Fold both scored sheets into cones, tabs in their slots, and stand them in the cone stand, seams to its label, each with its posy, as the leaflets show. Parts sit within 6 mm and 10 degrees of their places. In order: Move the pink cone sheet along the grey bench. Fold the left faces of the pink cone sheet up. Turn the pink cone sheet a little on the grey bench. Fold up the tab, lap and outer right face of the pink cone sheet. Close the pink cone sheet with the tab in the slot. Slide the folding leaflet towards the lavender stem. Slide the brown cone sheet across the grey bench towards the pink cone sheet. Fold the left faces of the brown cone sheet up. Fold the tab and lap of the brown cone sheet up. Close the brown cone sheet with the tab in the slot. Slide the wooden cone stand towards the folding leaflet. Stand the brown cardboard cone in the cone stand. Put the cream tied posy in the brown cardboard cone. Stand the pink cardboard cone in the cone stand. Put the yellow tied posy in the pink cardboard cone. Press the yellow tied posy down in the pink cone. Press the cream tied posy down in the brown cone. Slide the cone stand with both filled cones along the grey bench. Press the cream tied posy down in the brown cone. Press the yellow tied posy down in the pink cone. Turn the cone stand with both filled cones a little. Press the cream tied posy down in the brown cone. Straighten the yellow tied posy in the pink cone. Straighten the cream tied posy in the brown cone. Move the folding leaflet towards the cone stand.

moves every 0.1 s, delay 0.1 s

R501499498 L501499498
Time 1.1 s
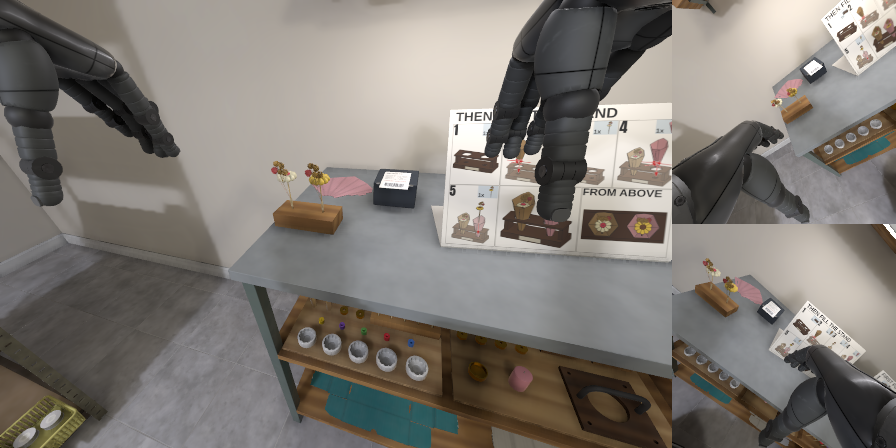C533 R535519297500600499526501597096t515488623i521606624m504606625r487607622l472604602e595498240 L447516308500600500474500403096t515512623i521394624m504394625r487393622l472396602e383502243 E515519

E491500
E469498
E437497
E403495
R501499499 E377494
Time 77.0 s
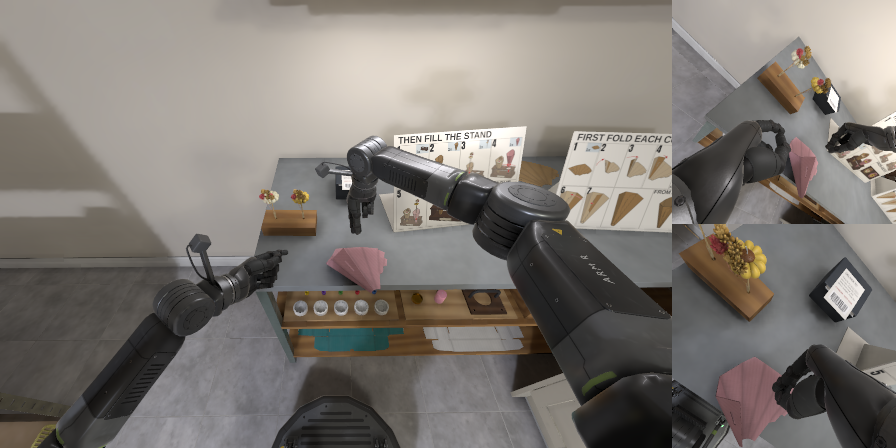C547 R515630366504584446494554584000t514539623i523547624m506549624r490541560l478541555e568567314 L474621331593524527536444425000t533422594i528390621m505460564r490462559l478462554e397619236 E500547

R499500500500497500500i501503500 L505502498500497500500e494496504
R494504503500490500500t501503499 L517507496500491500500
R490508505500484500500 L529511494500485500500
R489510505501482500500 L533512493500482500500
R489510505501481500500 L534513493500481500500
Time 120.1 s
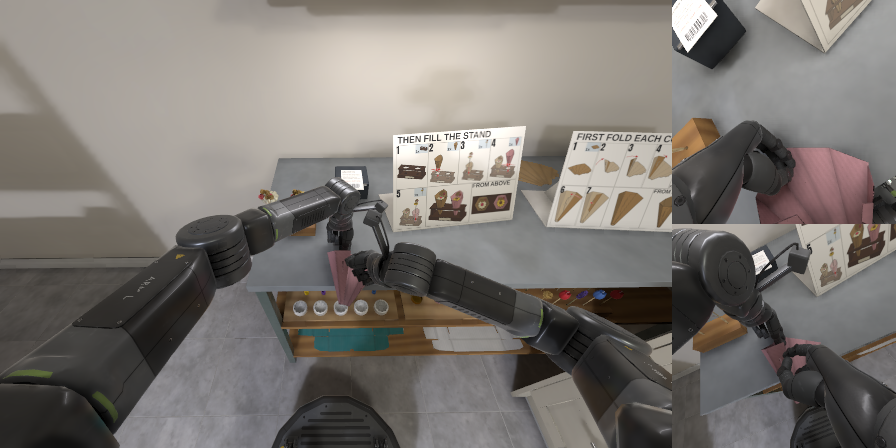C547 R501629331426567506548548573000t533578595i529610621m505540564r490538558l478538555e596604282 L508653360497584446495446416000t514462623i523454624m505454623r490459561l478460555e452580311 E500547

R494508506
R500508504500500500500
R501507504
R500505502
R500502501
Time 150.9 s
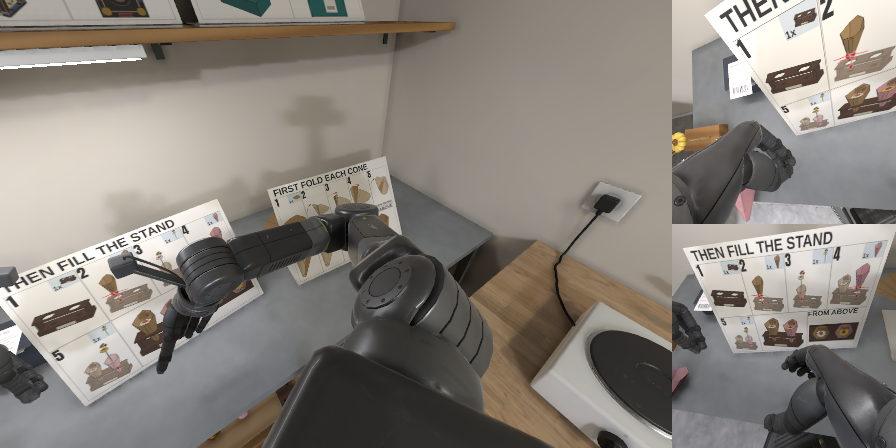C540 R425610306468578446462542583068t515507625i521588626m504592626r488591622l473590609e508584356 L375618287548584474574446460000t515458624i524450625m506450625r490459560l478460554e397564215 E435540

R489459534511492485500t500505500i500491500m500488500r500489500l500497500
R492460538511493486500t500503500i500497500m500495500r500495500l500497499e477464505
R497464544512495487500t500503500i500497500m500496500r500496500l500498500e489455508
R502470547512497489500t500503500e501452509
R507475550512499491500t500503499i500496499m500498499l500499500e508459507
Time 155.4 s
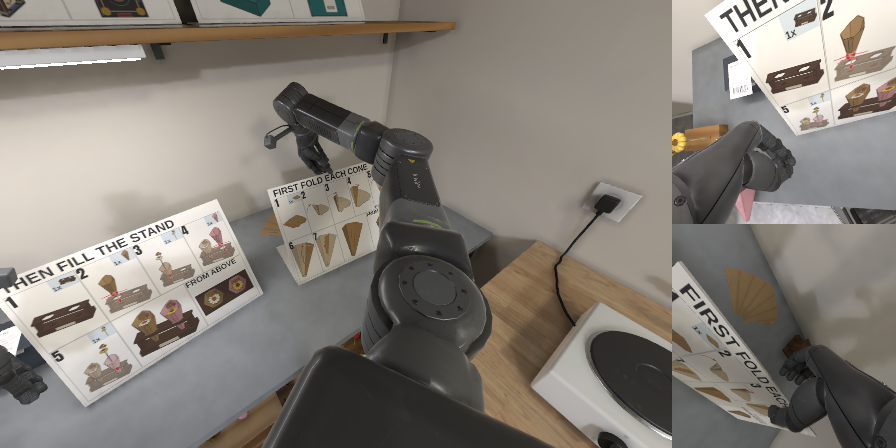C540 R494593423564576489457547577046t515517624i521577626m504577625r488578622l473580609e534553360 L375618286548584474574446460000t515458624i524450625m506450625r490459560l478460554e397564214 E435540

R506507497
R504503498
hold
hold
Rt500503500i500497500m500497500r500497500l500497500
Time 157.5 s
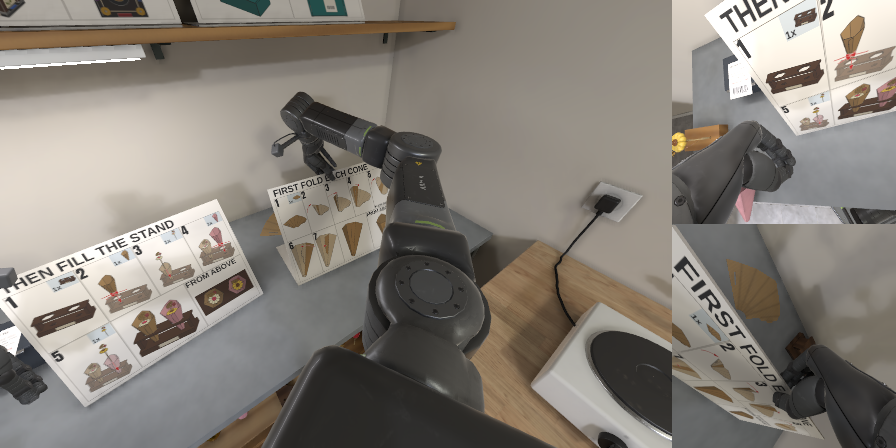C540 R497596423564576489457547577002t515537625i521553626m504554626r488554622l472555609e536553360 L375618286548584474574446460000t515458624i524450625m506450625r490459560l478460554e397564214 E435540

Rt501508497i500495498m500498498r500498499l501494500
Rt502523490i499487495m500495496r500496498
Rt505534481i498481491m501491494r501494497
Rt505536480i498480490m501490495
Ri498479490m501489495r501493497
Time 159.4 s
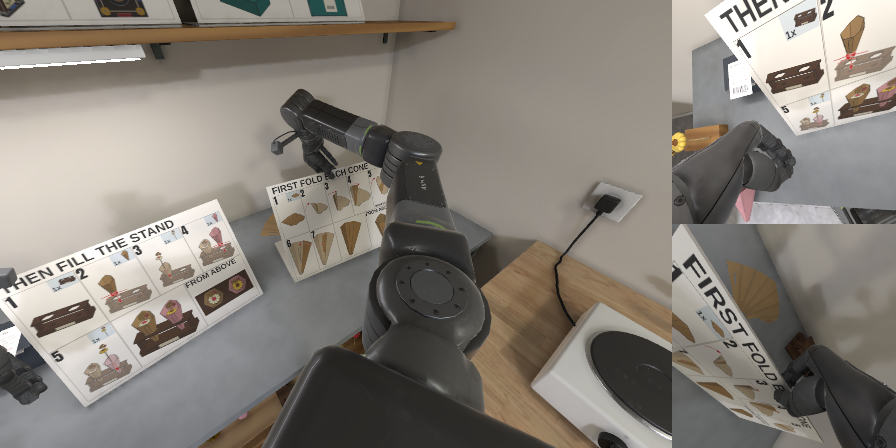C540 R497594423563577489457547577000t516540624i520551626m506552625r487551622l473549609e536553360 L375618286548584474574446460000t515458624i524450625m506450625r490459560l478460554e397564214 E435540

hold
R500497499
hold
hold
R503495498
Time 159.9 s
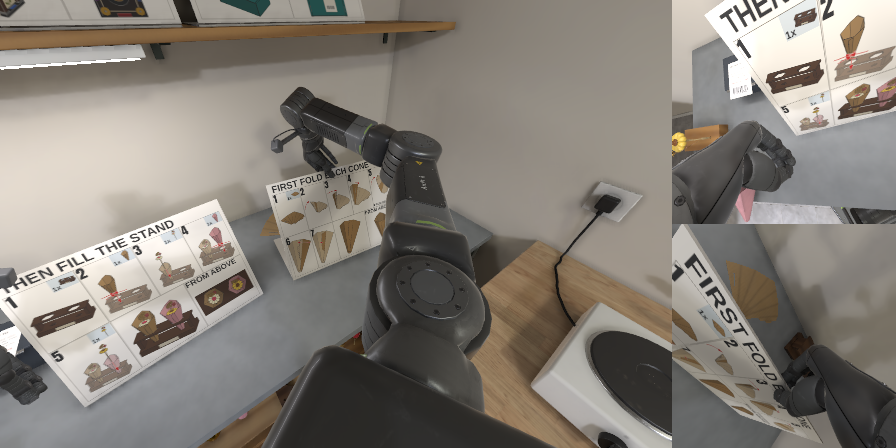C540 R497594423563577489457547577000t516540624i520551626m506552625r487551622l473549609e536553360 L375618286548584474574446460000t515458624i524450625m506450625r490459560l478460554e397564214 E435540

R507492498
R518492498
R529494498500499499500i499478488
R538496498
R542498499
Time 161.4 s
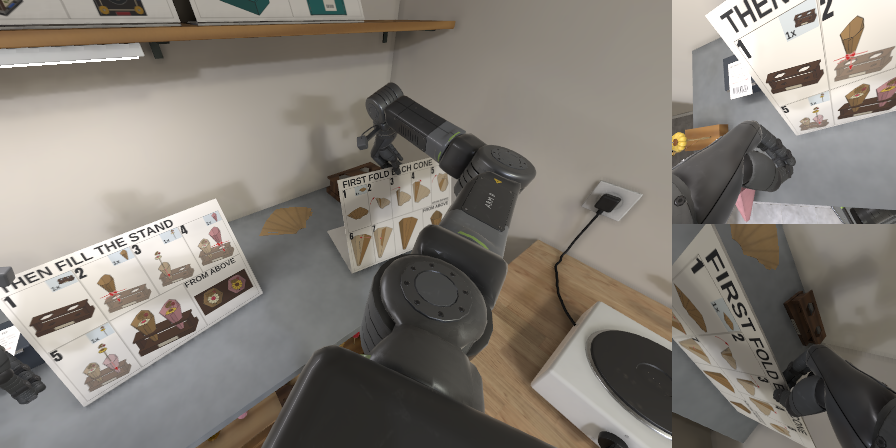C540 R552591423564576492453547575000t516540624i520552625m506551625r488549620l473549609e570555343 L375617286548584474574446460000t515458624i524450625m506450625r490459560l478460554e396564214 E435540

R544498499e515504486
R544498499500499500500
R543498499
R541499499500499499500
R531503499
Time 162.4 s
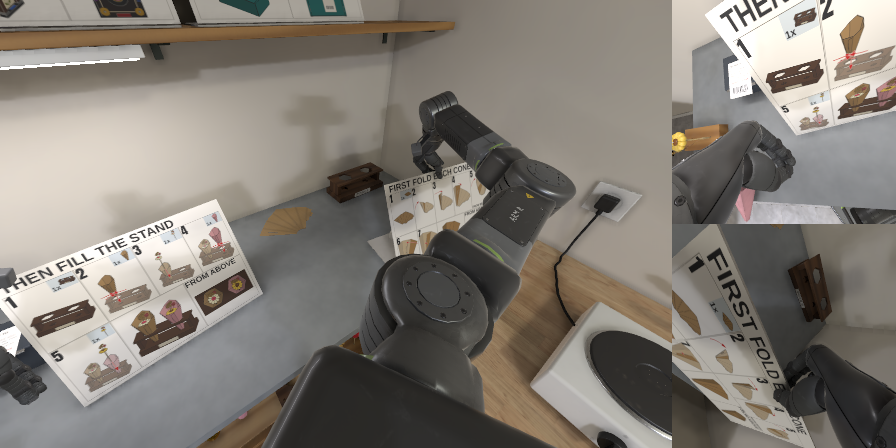C540 R580596423565576493452548574000t516540624i522552625m506551625r487550621l473549609e579557336 L375618286548584474574446460000t515458624i524450625m506450625r490459560l478460554e396564214 E435540

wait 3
R499499499
hold
Rt502535481m499490494r502495498
hold
hold
R500499499501500501500t500519492i498488495m500495497r500498499
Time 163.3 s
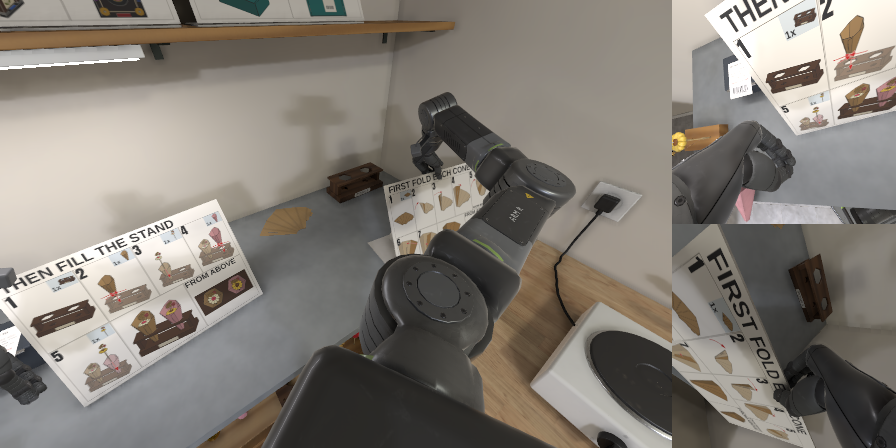C540 R580596423565576493452548574000t516540624i522552625m505551625r488550621l473549609e579557336 L375618286548584474574446460000t515458624i524450625m506450625r490459560l478460554e396564214 E435540

Rt500501500i500499500m501500500r499500500
R500499498t500499500i500501500m501501500r499501500l500501500
Rt500499500i500501500m500501500r500502500l500502500
Rt500499499i500502499m500502499r500502500l500503500
Rt500498500i500502500m500503500r500503500l500504500
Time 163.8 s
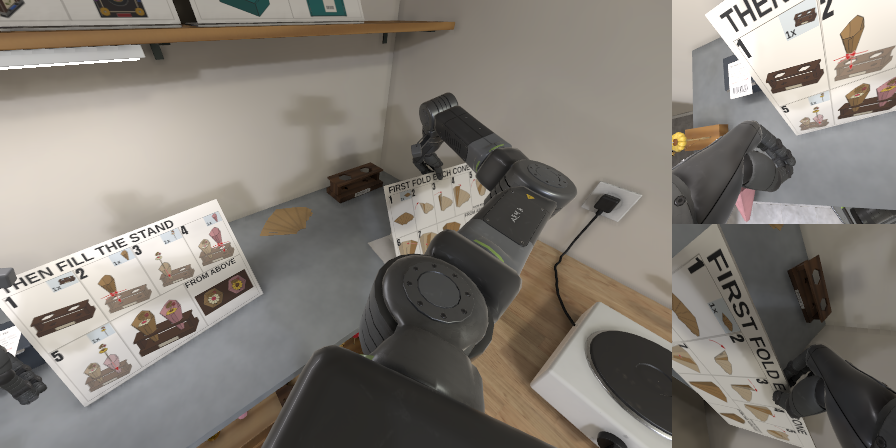C540 R580596423564577493452547574002t516537624i522554626m506553625r488552622l473550609e579557335 L375618286548584474574446460000t515458624i524450625m506450625r490459560l478460554e396564214 E435540

Rt500492500i500511500m500510500r500511500l500511500
Rt499487500i500518499m499514500l498518500
Rt499483500i499522498m499515500r500514500l498520500
Rt499486500i499515499m499515500r500515500l499517500
Ri499506500m499510500r500513500l501511500
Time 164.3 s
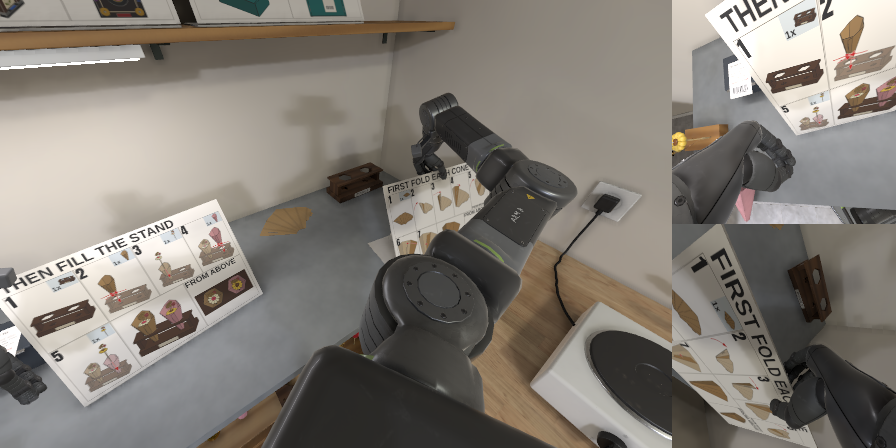C540 R580596423564576493452547574040t515520624i521577624m505572625r487570622l471574610e579557335 L375618286548584474574446460000t515458624i524450625m506450625r490459560l478460554e396564214 E435540

Ri500500501r500508500
hold
hold
R498496499
R495493499
R490487500
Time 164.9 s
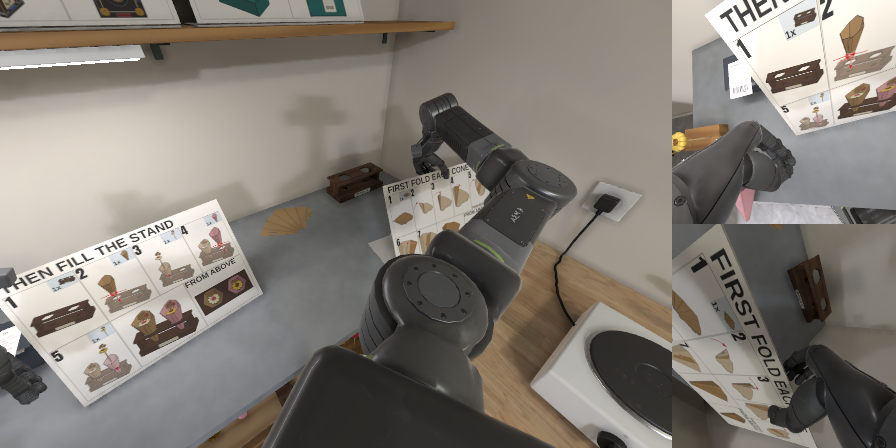C540 R579595423564577493452547574047t515516624i521577625m504577625r487578622l472579610e579557336 L375618286548584474574446460000t515458624i524450625m506450625r490459560l478460554e396564214 E435540

R485482500
R482476500
R482471500
R485470500
R490473499e489499511
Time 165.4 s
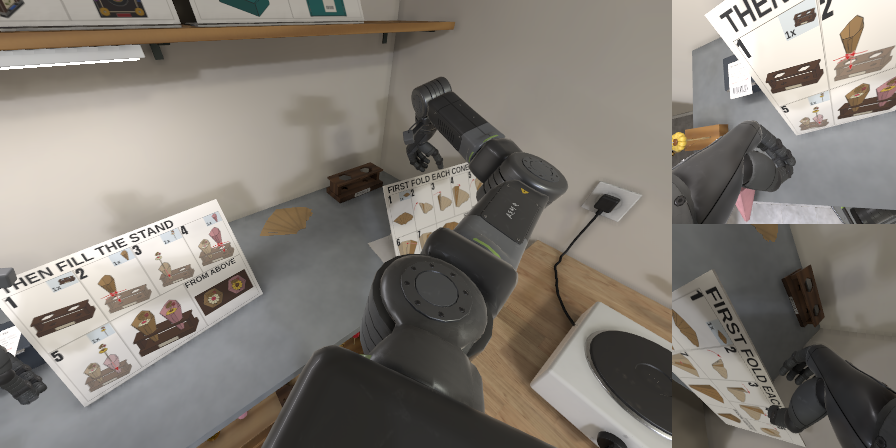C540 R572585424564577494452546574047t515516624i521577625m504578625r487578622l472579610e575554340 L375618286548584474574446460000t515458624i524450625m506450625r490459560l478460554e396564214 E435540

R494480499l500501500
hold
hold
hold
hold
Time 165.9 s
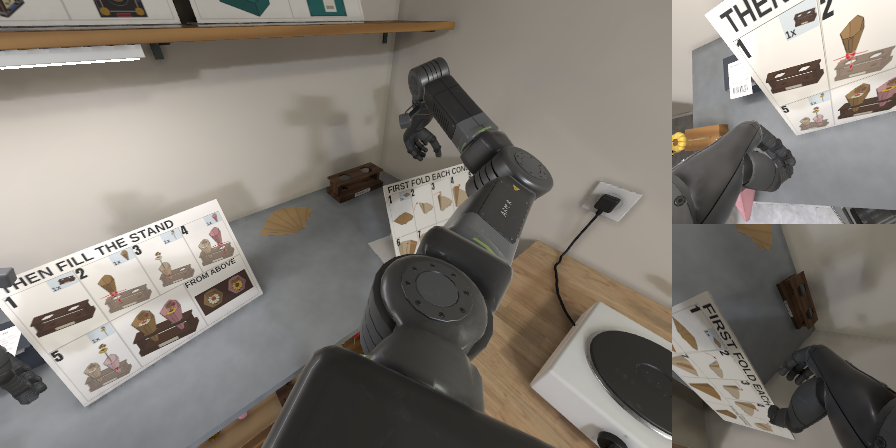C540 R570579424564577493452547574047t515516624i521577625m504578625r487578622l472580610e573554342 L375618286548584474574446460000t515458624i524450625m506450625r490459560l478460554e396564214 E435540

hold
Rt516508501i500511500m500504501r500501500
Rt541527494i502533495m500520503r499512501l499504499
Rt551548478i504553481m500544498r498534498l495516495
Rt536563461i504547477m500559484r496551487l492527489
Rt501563455m500547480r496550476l491531483
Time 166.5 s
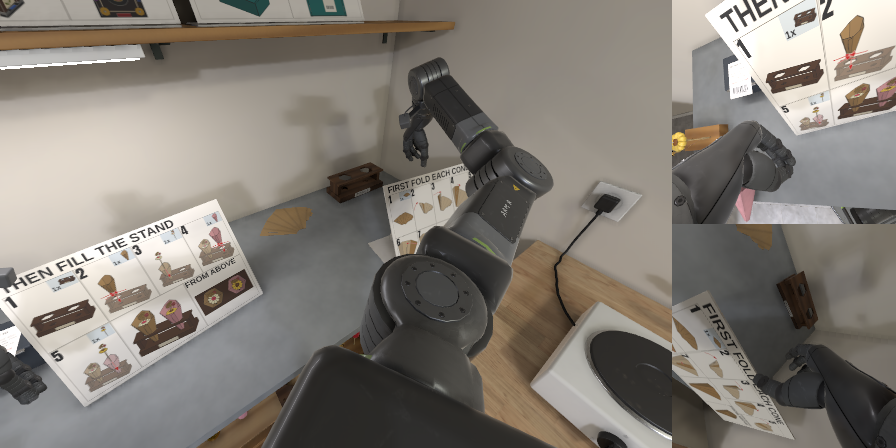C540 R570579424564576493452547574049t571562604i525629610m504623624r485612619l467596605e573554342 L375618286548584474574446460000t515458624i524450625m506450625r490459560l478460554e396564214 E435540

Rt485543469l494522485
Rt490518486i501507493m500510491r499513488
Rt493505498m500508492r500505496l498507493
R498498497t496501501r500502498
R489500492502500501500r500501499l499504496
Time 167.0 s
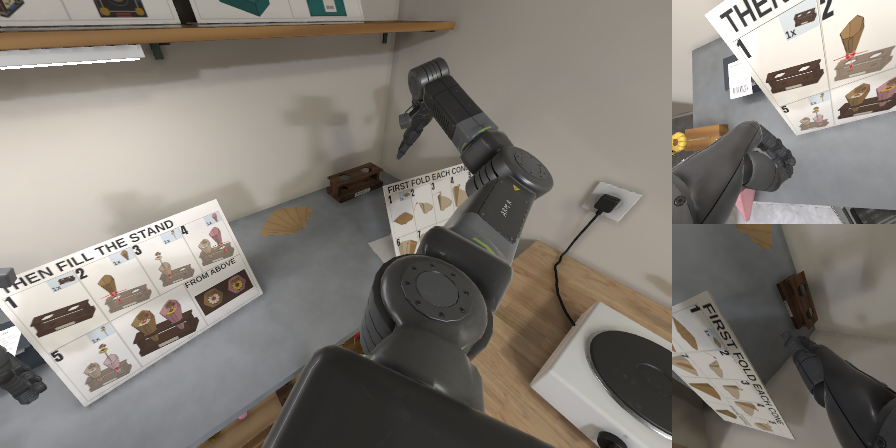C540 R569579424564576493452547574030t557603574i526643598m504653603r482645598l461621587e573554341 L375618286548584474574446460000t515458624i524450625m506450625r490459560l478460554e396564214 E435540

R479500485505501502500t498501500
R473493474510501502500
R472484465514501502500
R468482466517502499500t501500500
R460486474517504496500
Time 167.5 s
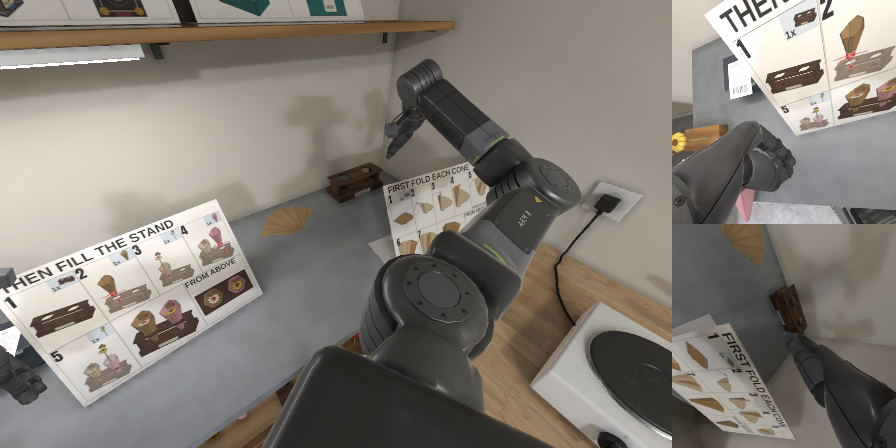C540 R556574412563577507453531582030t556604574i526643597m504654602r482645597l460623585e581556333 L375618286548584474574446460000t515458624i524450625m506450625r490459560l478460554e396564214 E435540

R451495488515505494500t501500500e489498512 Le501500502
R445503500514506493500t499500500e477495525
R442508509512507492500e466494534
R443511513511507491500t499500500
R446512515509507492500
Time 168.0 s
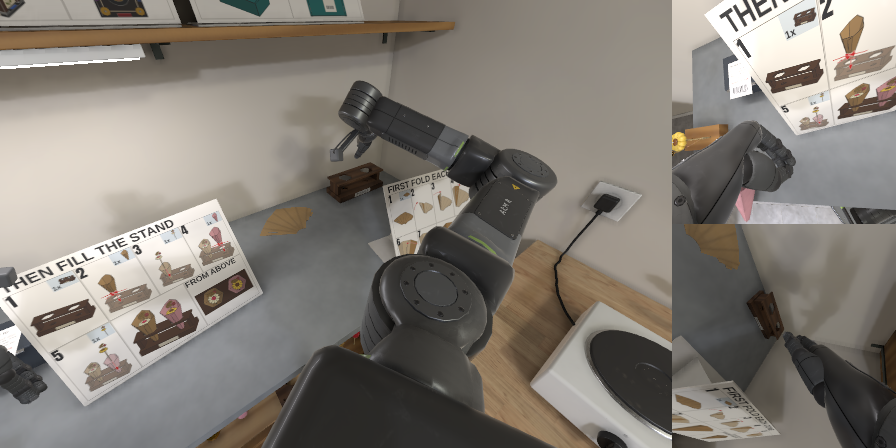C540 R530576413574565517465516592030t556604574i526643597m504654602r482645597l460623585e569554344 L375618286548584474574446460000t515458624i524450625m506450625r490459560l478460554e397564214 E435540

R447514515509506493500
R448515516508506493500
R449516518508506493500
R450518519507505493500
R451519519507505493500
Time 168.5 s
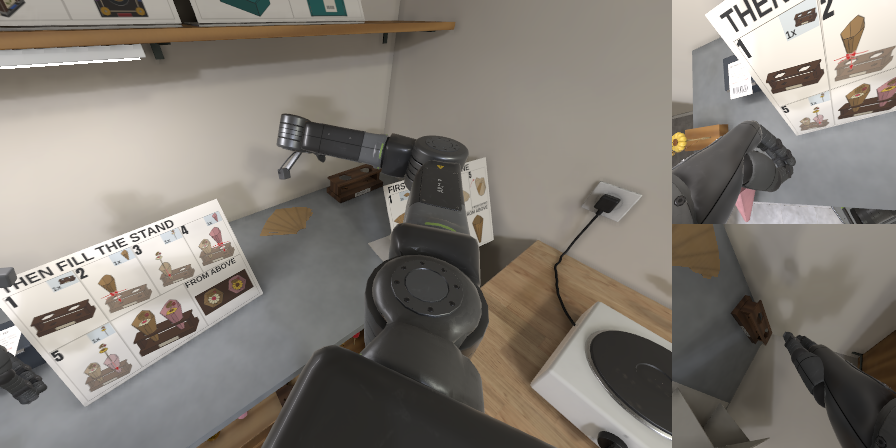C540 R505584423583553516477506597030t555604574i526643597m504654602r482645597l460623585e541555359 L375618286548584474574446460000t515458624i524450625m506450625r490459560l478460554e397564214 E435540

R451520520506504494500e436507510
R453521520506504495500
R454521521505503496500
R457524519503502497500
R463524517
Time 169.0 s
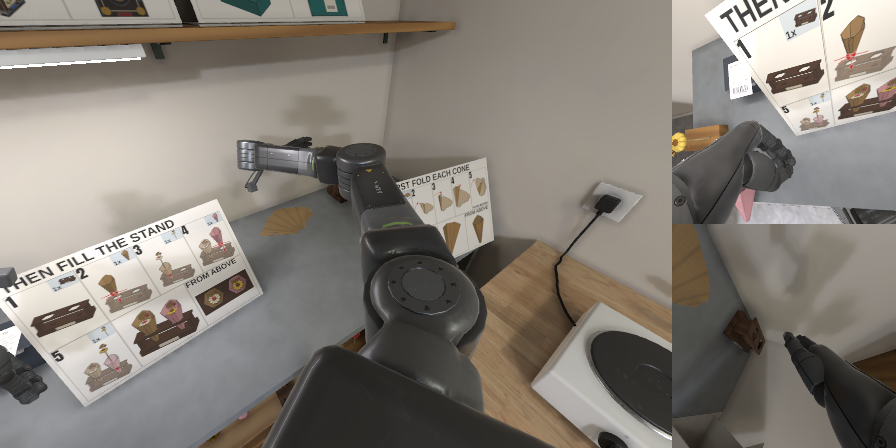C540 R481595434589544513485500599030t555604574i526643597m504654602r482645597l460623585e507561360 L375618286548584474574446460000t515458624i524450625m506450625r490459560l478460554e397564214 E435540

R470523515
R477523513499498502500
R484527510495495507500
R490533507491493511500
R499531503490492514500
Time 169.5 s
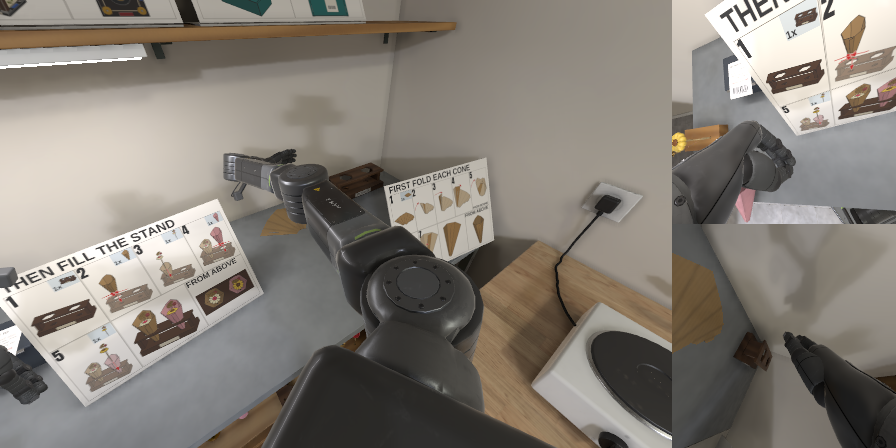C540 R470610441585550514481505598030t555604574i526643597m504654602r482645597l460623585e487567354 L376618286548584474574446460000t515458624i524450625m506450625r490459560l478460554e398564214 E435540

R503527498489492516500
R506522494489493516500
R504520491489494516500
R500518489490496517500
R496517488491498517500
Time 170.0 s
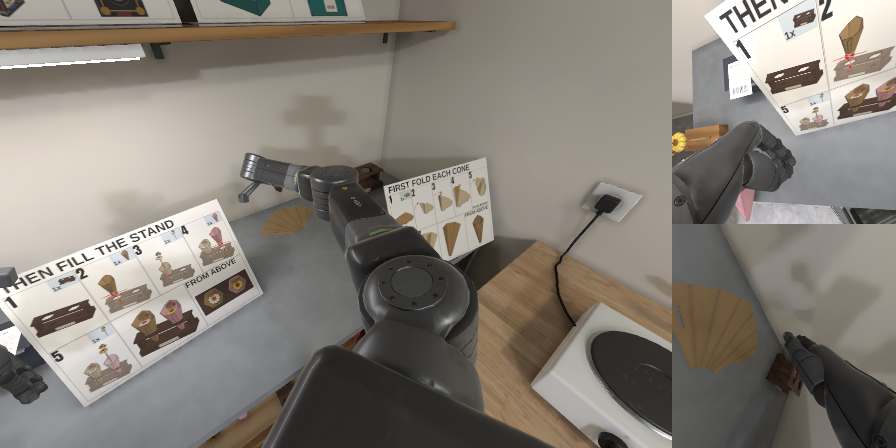C540 R469624438566574511467516593030t555604574i526643597m504654602r482645597l460623585e504569359 L375618286548584474574446460000t515458624i524450625m506450625r490459560l478460554e397564214 E435540

R492518487491499517500
R489520487491500518500
R485525487491502518500e504506499
R482529486492503517500
R485532488494503514500
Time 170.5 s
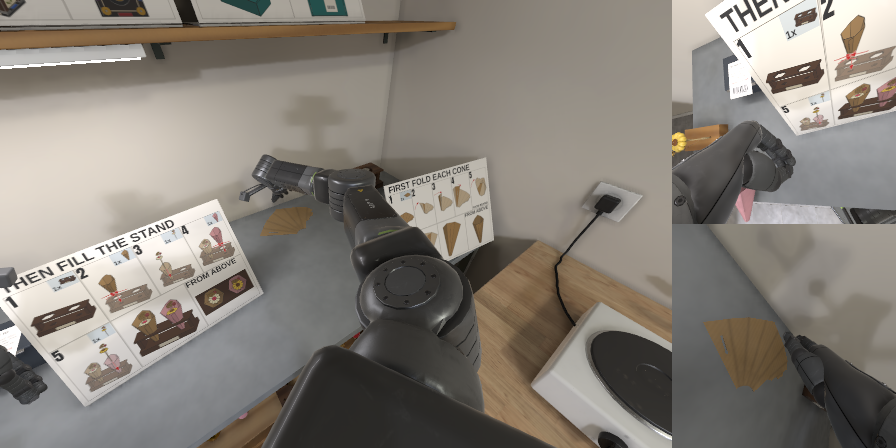C540 R461637432542591498463519591030t555604574i526643597m504654602r482645597l460623585e509572359 L375618286548584474574446460000t515458624i524450625m506450625r490459560l478460554e397564214 E435540

R491533490496503511500
R498530493498503508500
R501524495500502506500
R502513497
hold
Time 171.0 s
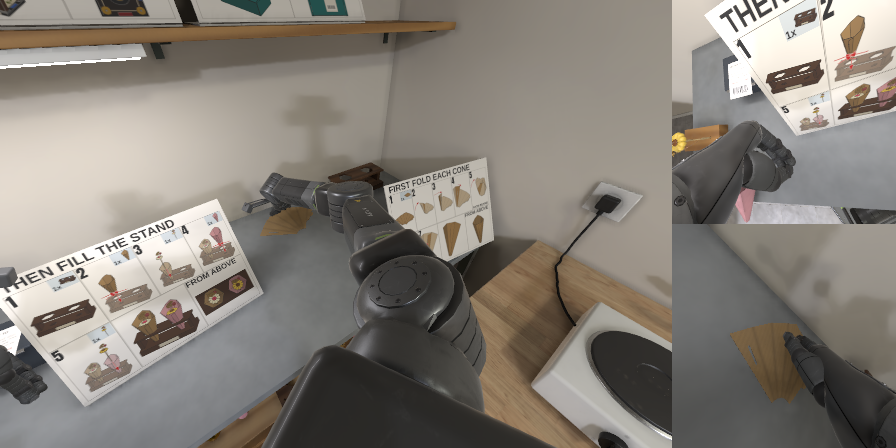C540 R459651429529595494464517592030t555604574i526643597m504654602r482645597l460623585e509578357 L375618286548584474574446460000t515458624i524450625m506450625r490459560l478460554e397564214 E435540

hold
hold
hold
hold
R502498499
hold
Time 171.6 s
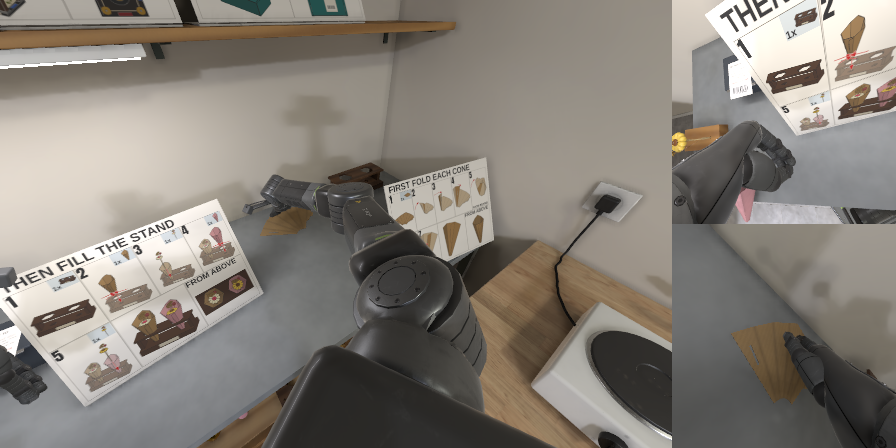C540 R459651429529595494464517592030t555604574i526643597m504654602r482645597l460623585e510578358 L375618286548584474574446460000t515458624i524450625m506450625r490459560l478460554e397564214 E435540

hold
hold
E503500
E519507
E548519
E579531
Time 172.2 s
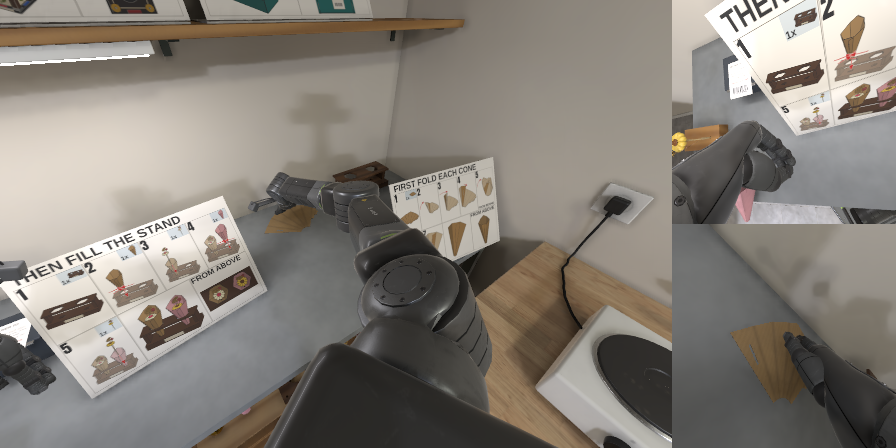C541 R474650432529595492471517594030t555604574i526643597m504654602r482645597l460623585e519577357 L380617296546584470570446455000t515458624i524450625m506450625r490459560l478460554e396564222 E440541

E599539
E599539
E578531
E547518
hold
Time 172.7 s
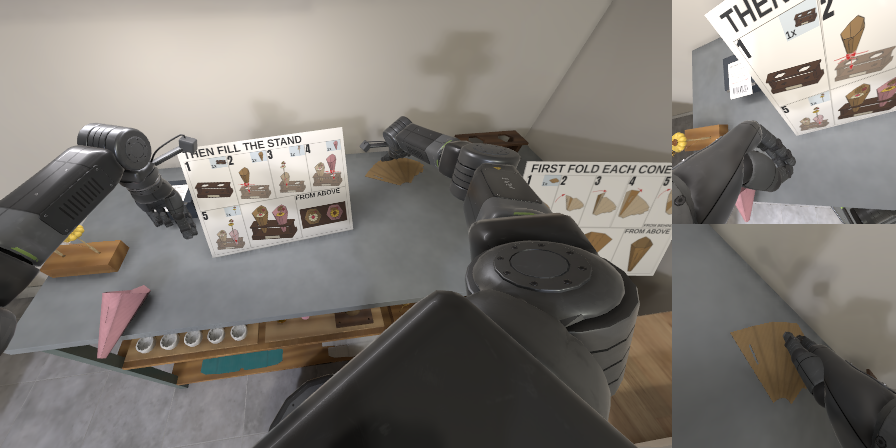C552 R566647425522595480516517597030t555604574i526643597m504654602r482645597l460623585e574574337 L422614344528584453543446428000t515458624i524450625m506450625r490459560l478460554e404560270 E466552

hold
hold
hold
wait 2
R499503498
R500508498
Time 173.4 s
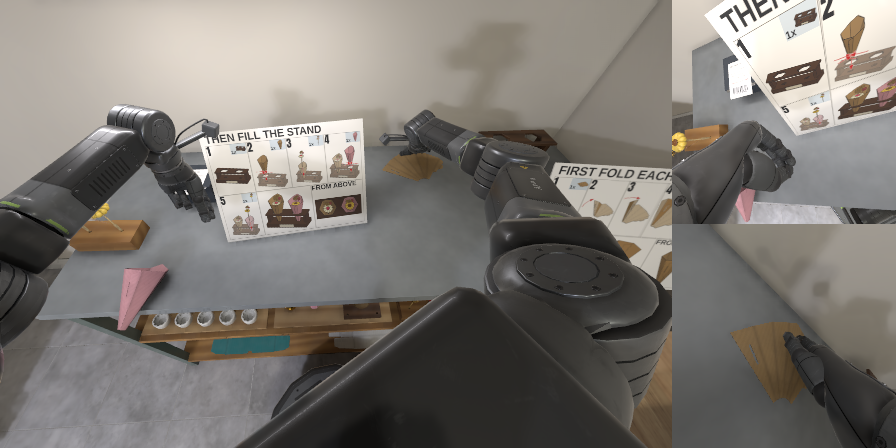C552 R571647423521595479518517597030t555604574i526643597m504654602r482645597l460623585e576574335 L425613346527584452541446427000t515458624i524450625m506450625r490459560l478460554e405560273 E467552

R500510498
R500509498
R499510498
R500510495
R500507482
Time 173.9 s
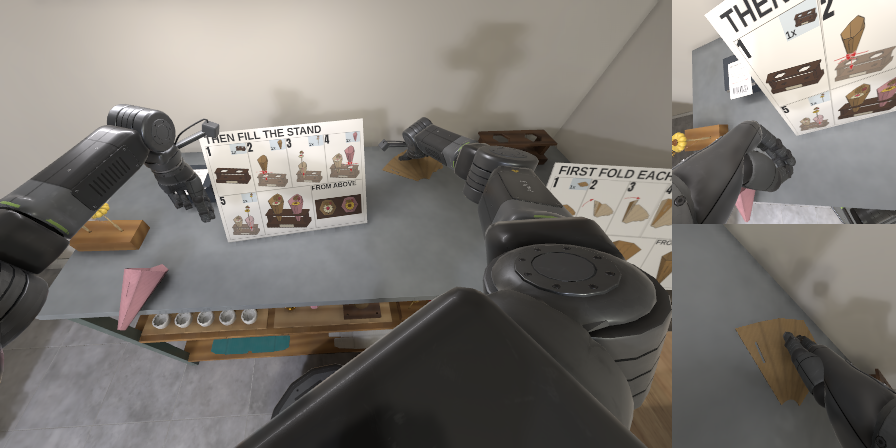C552 R572653422521595479518517597030t555604574i526643597m504654601r482645597l460623585e574576335 L425613346527584452541446427000t515458624i524450625m506450625r490459560l478460554e405560273 E467552

R501502467m501500499
R503500454i501499501
R503499450m501498502e541483480
R501499449
R499499449m500498503
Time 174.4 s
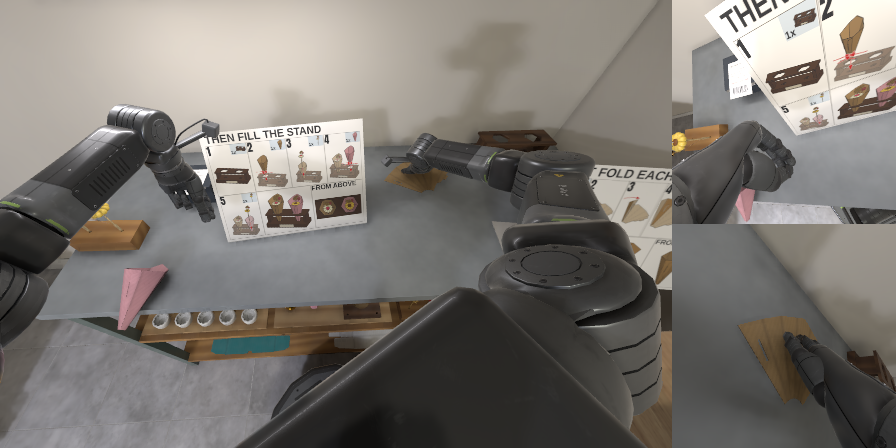C552 R572654403522596481518515597031t555604574i527644596m504655600r482645597l460623585e594570326 L425613346527584452541446427000t515458624i524450625m506450625r490459560l478460554e405560273 E467552

R494499450m500498503
R489499451m500497503
R485500453i500499501m501497503
R482500453
R480500453m501498503
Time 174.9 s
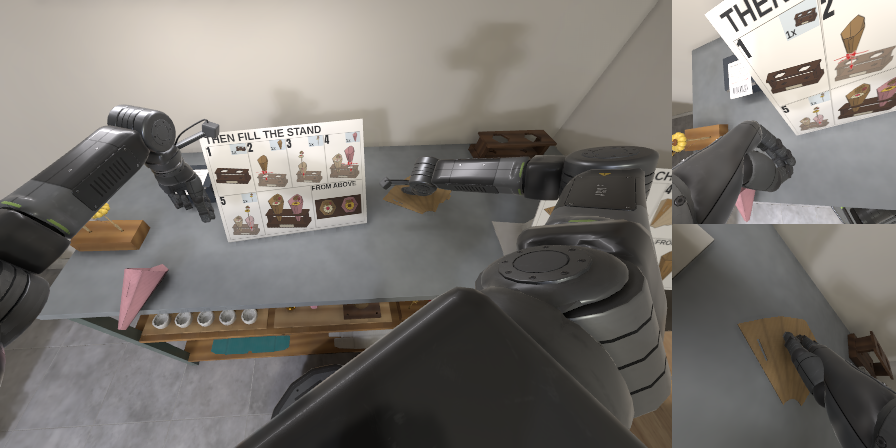C552 R566654380522596481518515597030t555604574i527643597m504653602r482645597l460623585e603564319 L425613346527584452541445427000t515458624i524450625m506450625r490459560l478460554e405560273 E467552

R480500453
R480499454
R480499454
R479500454m501498502
R478500455
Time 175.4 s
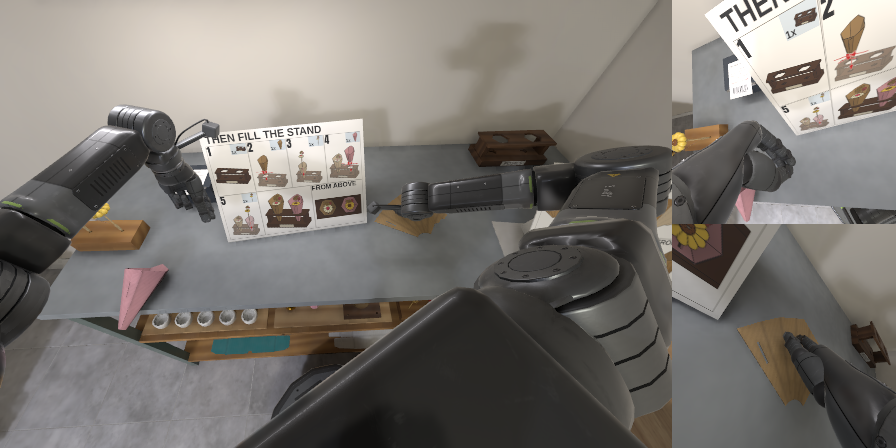C552 R556654358522596480518516597030t555604574i527643597m504654602r482645597l460623585e605564317 L425613346527584452541445427000t515458624i524450625m506450625r490459560l478460554e405560273 E467552

R474500456498501501500
R471500458e489515507
R468500460499501500500e484520510
R467500462499501500500i500501500m501497503
R466500462
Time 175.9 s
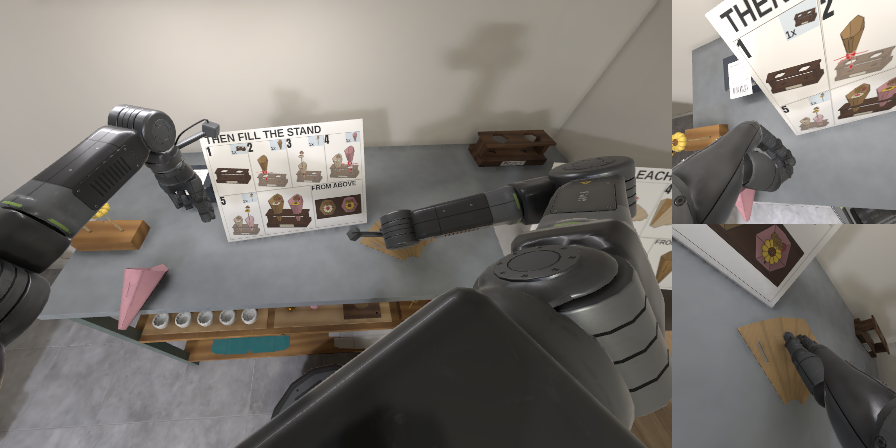C552 R541654339521596480520516597030t555604574i527644597m504654602r482645597l460623585e599572321 L425614346527584452541446427000t515458624i524450625m506450625r490459560l478460554e405560274 E467552

R466499461498501500500
R467499461499501500500
R467500461499501500500i500499500
R465500463499502500500m501498503e462534506
R462500466i500501499e457534505
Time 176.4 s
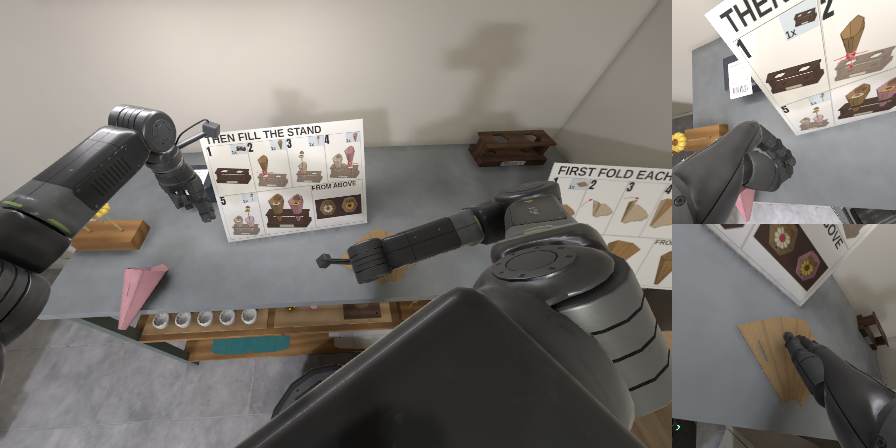C552 R524654321520596479522516596030t555604574i527643597m504654602r482645597l460623585e584589324 L425614346527584452541446427000t515458624i524450625m506450625r490459560l478460554e405560274 E467552

R458500471499502500500i501500500e451528508
R455500475i500499501e440511519
R453499479499502500500i500499501m502498502e432496526
R453499482e431490522
R453499482498502500500m503498502e435492513
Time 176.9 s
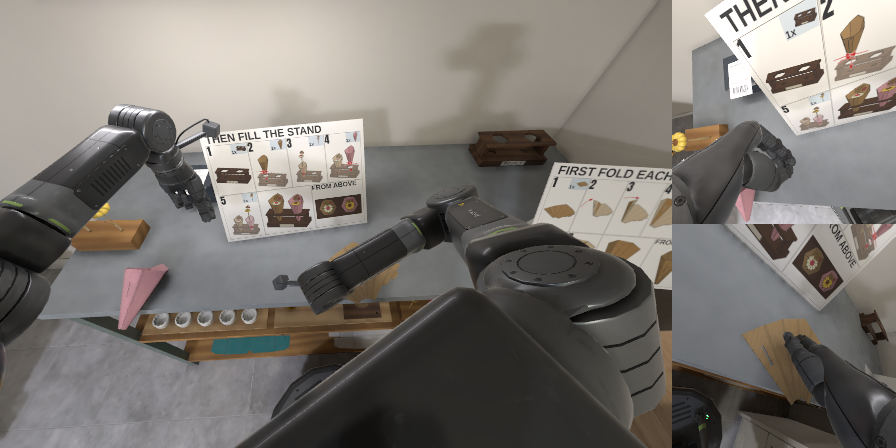C552 R502654309520596479526516595030t555604574i527644596m503654601r482645597l460623585e554594333 L425613346527584452541446427000t515458624i524450625m506450625r490459560l478460554e406560274 E467552

R454499481498502500500m503497503e440495504
R454499481499502500500e443497498
R454499481499502500500e444492496
R454499481499502501500m503497503e443484496
R453499481499502501500e442478494
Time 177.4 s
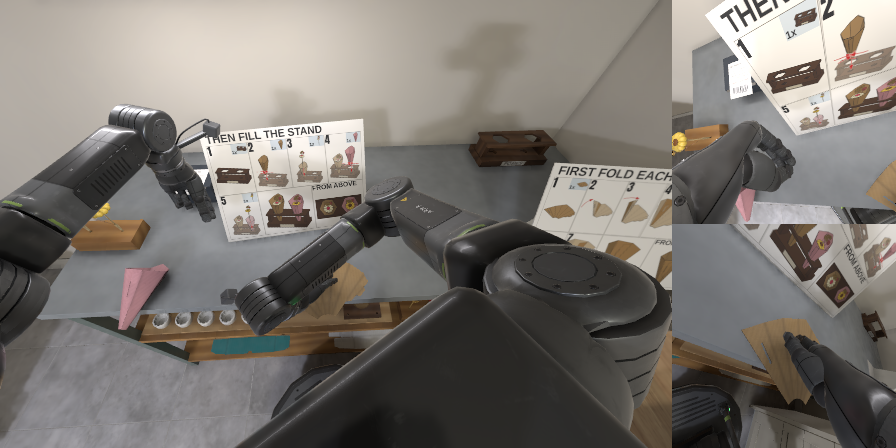C552 R479653301519596477530516594030t555604574i527644597m504653602r482645597l460623585e523590333 L425613346527584452541446427000t515458624i524450625m506450625r490459560l478460554e406560274 E467552

R454500482499502501500e448483488
R455500483m503497504e452484484
R468499487499501501500e467487488
R485499493m503497504
Rm502497503
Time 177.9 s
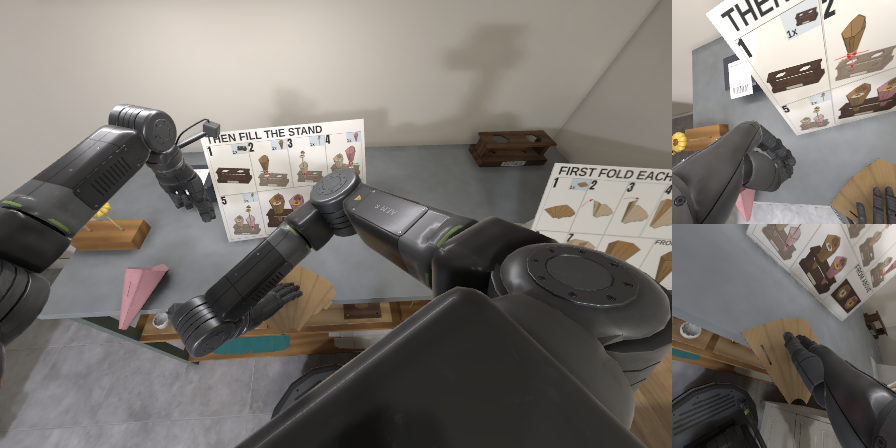C552 R461653294518596477533516593030t555604574i527644597m505653602r482645597l460623585e504583328 L425613346527584453541446427000t515458624i524450625m506450625r490459560l478460554e406560274 E467552

hold
hold
hold
R501493500
R501483500m501498502e498485506
